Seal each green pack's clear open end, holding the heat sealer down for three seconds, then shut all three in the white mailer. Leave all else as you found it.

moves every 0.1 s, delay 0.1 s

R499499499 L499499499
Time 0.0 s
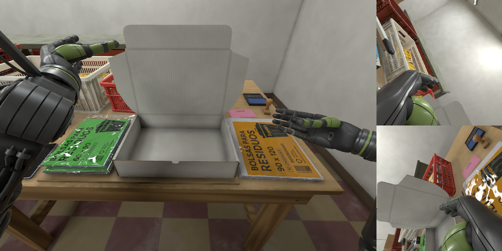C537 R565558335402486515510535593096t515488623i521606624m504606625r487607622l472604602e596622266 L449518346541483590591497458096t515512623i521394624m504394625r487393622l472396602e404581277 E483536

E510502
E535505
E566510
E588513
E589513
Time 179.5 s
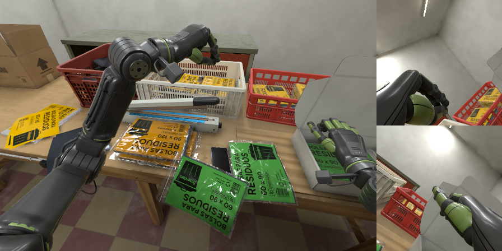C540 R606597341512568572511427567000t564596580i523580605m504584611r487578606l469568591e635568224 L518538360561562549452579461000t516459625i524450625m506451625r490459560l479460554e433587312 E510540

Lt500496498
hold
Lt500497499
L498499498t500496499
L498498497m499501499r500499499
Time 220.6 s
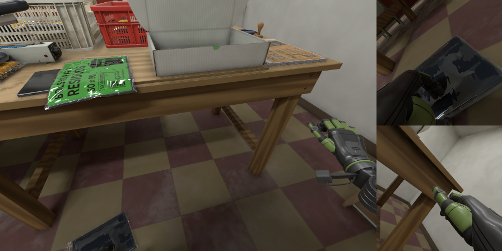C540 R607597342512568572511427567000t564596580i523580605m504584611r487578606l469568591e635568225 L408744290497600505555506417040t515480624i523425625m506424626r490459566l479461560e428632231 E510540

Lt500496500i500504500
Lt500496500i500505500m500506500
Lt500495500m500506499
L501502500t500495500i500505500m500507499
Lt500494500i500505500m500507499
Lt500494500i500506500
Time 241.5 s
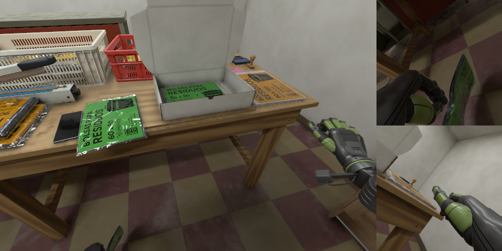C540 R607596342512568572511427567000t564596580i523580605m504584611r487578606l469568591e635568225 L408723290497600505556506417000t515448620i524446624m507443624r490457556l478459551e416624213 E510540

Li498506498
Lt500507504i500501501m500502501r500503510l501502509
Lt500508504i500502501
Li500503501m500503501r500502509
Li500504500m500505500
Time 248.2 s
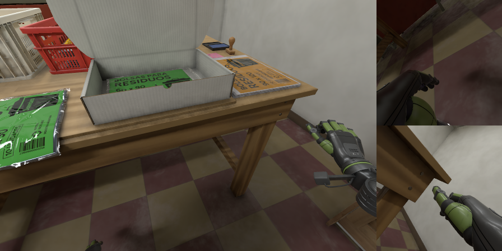C540 R607598342512568572511427567000t564596580i523580605m504584611r487578606l469568591e635568225 L408725290497600505556506417096t515512623i521395624m504394626r487393622l472396602e418623214 E510540

R500519500e500519499 L500519500e499520499
R500516500e500518499 L500516500e497518498
R500511501e500515499 L500511500e496514497
L500505500e498507498
R499500501
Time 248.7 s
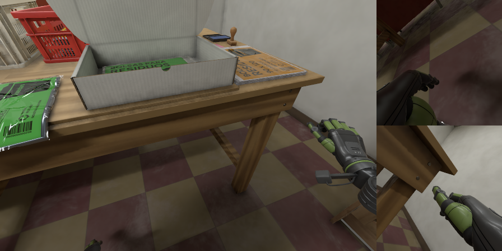C540 R607597342512568572511427567000t564596580i523580605m504584611r487578606l469568591e635568225 L408723290497600505556506417096t515512623i521395624m504394626r487393622l472396602e417623214 E510540

hold
hold
hold
L500502498499502500500
L499504495499505500500
L498506491498510499500
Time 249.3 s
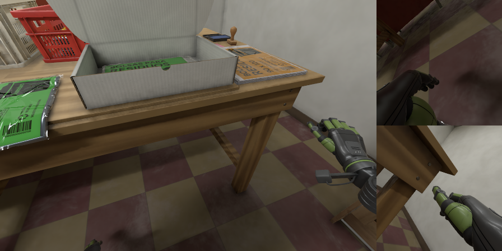C540 R607597342512568572511427567000t564596580i523580605m504584611r487578606l469568591e635568225 L408723290497600505555506417096t515512623i521395624m504394626r487393622l472396602e416623213 E510540

L497508488497513499500
L497511486497515500500
L497512485497517500500
L497511485496518499500
L497511484496518499500
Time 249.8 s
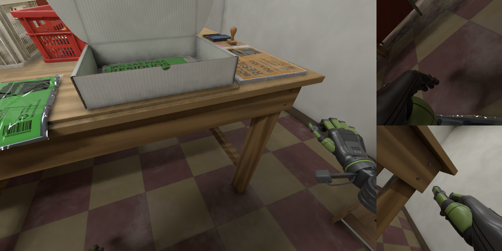C540 R607597342512568572511427567000t564596580i523580605m504584611r487578606l469568591e635568225 L407728283498600501533501405096t515512623i521395624m504394626r487393622l472396602e412621213 E510540

L497512484496517499500
L498512484496517499500
L497510486496516499500
L498509486497514499500
L498507490498511500500
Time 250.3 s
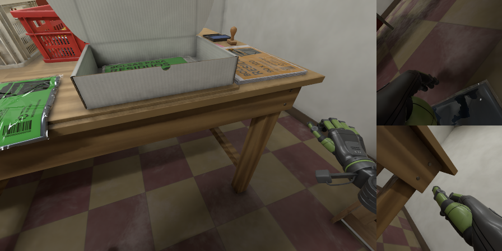C540 R607597342512568572511427567000t564596580i523580605m504584611r487578606l469568591e635568225 L405734274499600494501494400096t515512623i521395624m504394626r487393622l472396602e410621215 E510540

L499505493498507500500
hold
hold
hold
L500502500
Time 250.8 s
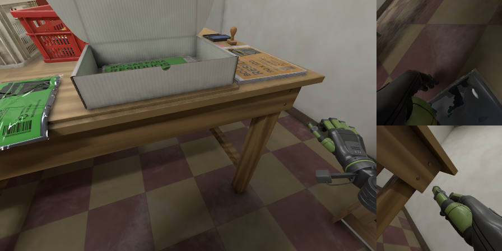C540 R607597342512568572511427567000t564596580i523580605m504584611r487578606l469568591e635568225 L405736271499600491489491401096t515512623i521395624m504394626r487393622l472396602e411622216 E510540

L500505500
L500509500
L500511500
L501510500
L501507500
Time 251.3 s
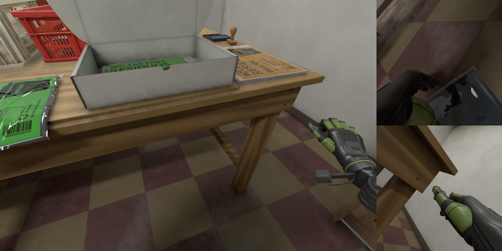C540 R607597342512568572511427567000t564596580i523580605m504584611r487578606l469568591e635568225 L405740271499600492489491401096t515512623i521395624m504394626r487393622l472396602e415625219 E510540

hold
hold
L500500500500500499500
hold
hold
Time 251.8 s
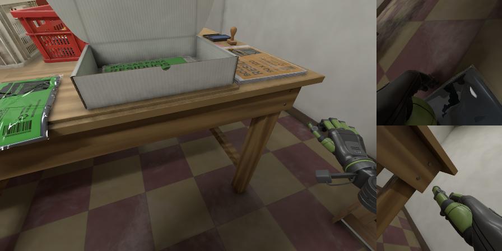C540 R607597342512568572511427567000t564596580i523580605m504584611r487578606l469568591e635568225 L405742271500600492489492401096t515512623i521395624m504394626r487393622l472396602e417626221 E510540

hold
L500501500
L500502500
L500503500
L500503499
L500503500
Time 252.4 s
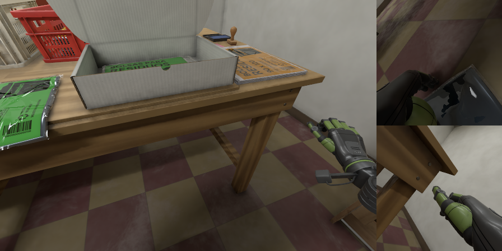C540 R607597342512568572511427567000t564596580i523580605m504584611r487578606l469568591e635568225 L405743271500600492489492401096t515512623i521395624m504394626r487393622l472396602e418627222 E510540

L500503500
L500503501
L500503500
L500503499
L500503499499500500500m499499500
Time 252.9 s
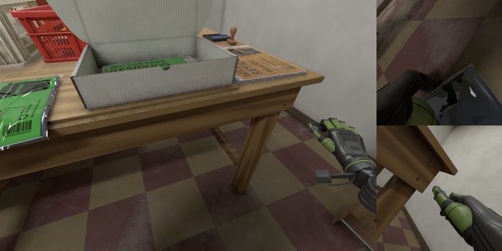C540 R607597342512568572511427567000t564596580i523580605m504584611r487578606l469568591e635568225 L405744271500600492489492401096t515513623i521395624m505394625r487393622l472396602e420628224 E510540

hold
Lm499499500
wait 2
Lm499498500
Lt499499500
L500503499499500500500
L500503499500500500500m498498501
L500503499501500500500
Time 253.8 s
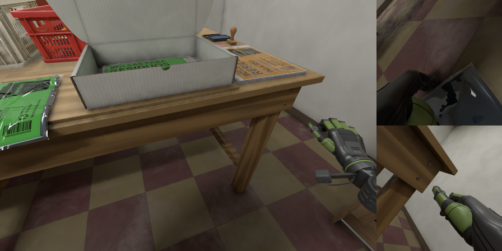C540 R607597342512568572511427567000t564596580i523580605m504584611r487578606l469568591e635568225 L405744271500600493489493401096t515512623i521395624m504394625r487393622l472396602e420629224 E510540

L500503499501500500500
L500503499
L500503499500500500500
hold
Lt500499500
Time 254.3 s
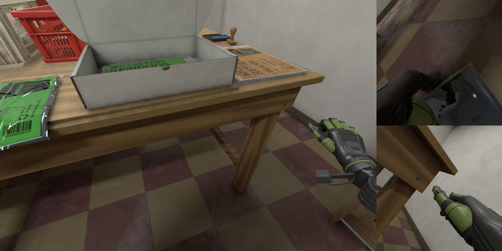C540 R607597342512568572511427567000t564596580i523580605m504584611r487578606l469568591e635568225 L405745271499600496488496401096t515512623i521395624m504394626r487393622l472396602e422629225 E510540

Lm499498500
hold
Lt501498500
hold
Lt500490503i500506501m500504499r500505500l501503502
Lt500480503i500515501m500512500r500512500l501508504
L500503499t500481502i500514501l501508504
L499503496t500491501i500512500m500513501r500511500l500508504
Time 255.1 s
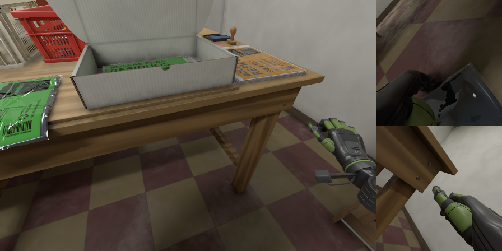C540 R607597342512568572511427567000t564596580i523580605m504584611r487578606l469568591e635568225 L405745271500600496489496401095t515508624i521401625m504395625r487398622l472399604e422630225 E510540

L500503495t500502500i500512500m500513501r500511500l500507503
L500503494m500513500r500512500l500508503
L500503493i500505500m500513500r500505500l500509502
L500503491i500505500m500512500r500505500l500506501
L500503492t500493501i500503500m500499500r500502500l500501500
